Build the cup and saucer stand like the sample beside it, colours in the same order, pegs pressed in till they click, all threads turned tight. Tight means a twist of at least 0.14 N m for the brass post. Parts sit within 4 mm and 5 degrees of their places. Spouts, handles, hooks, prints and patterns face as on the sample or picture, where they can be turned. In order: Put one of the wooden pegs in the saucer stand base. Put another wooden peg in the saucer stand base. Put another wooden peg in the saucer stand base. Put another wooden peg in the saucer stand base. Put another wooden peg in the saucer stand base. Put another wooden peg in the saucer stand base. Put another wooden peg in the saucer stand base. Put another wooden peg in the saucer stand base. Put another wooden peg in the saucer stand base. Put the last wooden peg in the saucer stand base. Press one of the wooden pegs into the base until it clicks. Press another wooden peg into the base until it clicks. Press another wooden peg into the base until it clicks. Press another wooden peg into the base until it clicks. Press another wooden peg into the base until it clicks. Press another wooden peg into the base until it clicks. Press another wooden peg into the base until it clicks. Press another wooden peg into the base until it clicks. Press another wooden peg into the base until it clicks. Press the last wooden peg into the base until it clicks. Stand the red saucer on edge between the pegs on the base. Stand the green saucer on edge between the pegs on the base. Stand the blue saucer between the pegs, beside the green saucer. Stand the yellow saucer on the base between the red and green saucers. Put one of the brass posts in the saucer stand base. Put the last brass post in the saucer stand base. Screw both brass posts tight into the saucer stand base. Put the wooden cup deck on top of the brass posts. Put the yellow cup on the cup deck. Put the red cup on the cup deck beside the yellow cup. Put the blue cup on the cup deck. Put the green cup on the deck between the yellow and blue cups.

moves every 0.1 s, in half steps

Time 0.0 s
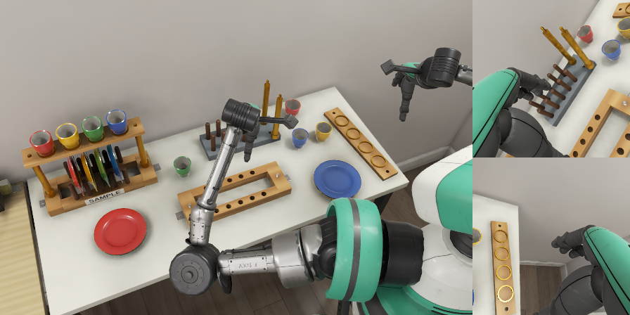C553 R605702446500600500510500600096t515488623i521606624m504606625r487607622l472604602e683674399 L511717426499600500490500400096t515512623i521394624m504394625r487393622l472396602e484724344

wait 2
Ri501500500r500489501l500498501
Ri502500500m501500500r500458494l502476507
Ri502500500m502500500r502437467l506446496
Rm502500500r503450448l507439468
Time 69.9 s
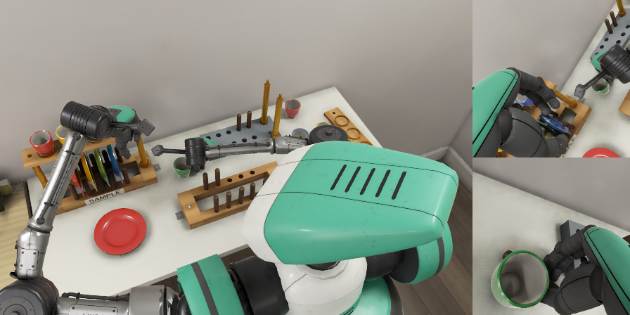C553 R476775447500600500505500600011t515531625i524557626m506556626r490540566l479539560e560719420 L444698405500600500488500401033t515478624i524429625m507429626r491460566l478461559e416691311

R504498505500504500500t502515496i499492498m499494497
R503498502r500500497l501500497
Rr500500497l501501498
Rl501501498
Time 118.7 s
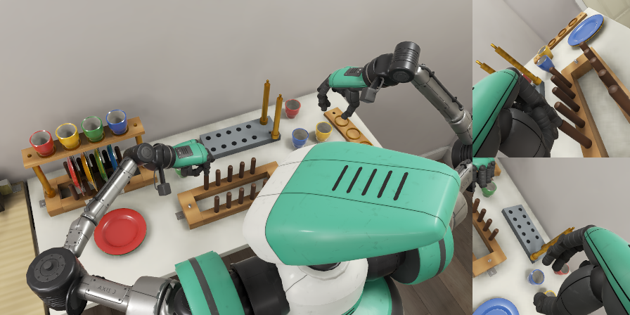C553 R562698433500600500422500562035t515522624i524572625m507572625r490540566l478539559e644705406 L483752426526595520413532462000t521456581i518454624m506456575r490460566l477461560e419711332

L508526503
L503514502i499498501
L502498501
L500486500
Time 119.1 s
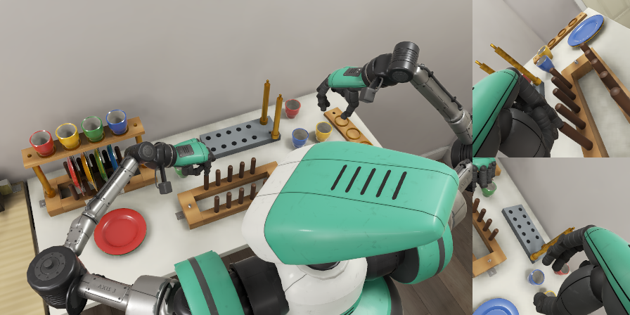C553 R562698433500600500422500562035t515522624i524572625m507572625r490540566l478539559e644706406 L483752426525595519413531462000t521456581i518454624m506456575r490460566l477461560e419711333

L500470500i499496501
L500438500e496472499
L501416498i500499500
L501436498
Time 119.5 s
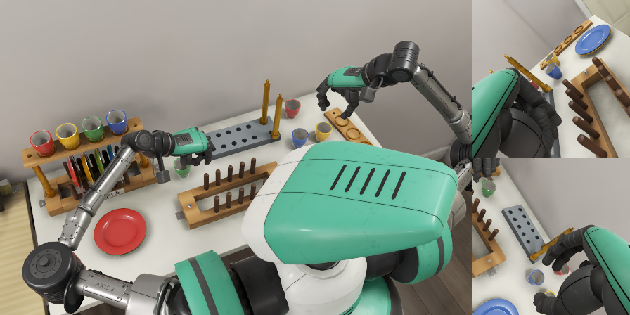C553 R562698433500600500422500562035t515522624i524572625m507572625r490540566l478539559e643706406 L483741426525595519413531462000t521456581i517451624m506456575r490460566l477461560e419707333

Li500501500
L500498500
hold
hold
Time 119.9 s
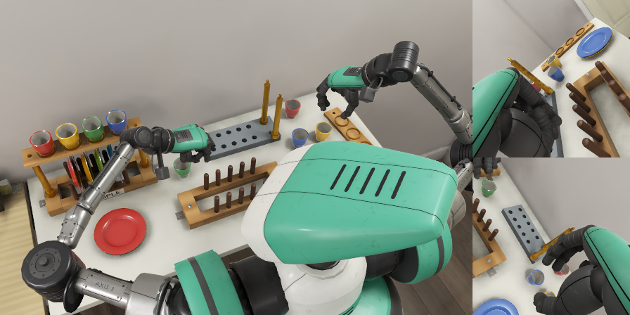C553 R562698433500600500422500562035t515522624i524572625m507572625r490540566l478539559e643706406 L483738426525595519413531462000t521456581i517452625m506456575r490460566l477461560e419706333

Lt500500507i499491502
Lt498508528i497472504
Lt496532542i498454502l501500500
Lt495549534i499453497
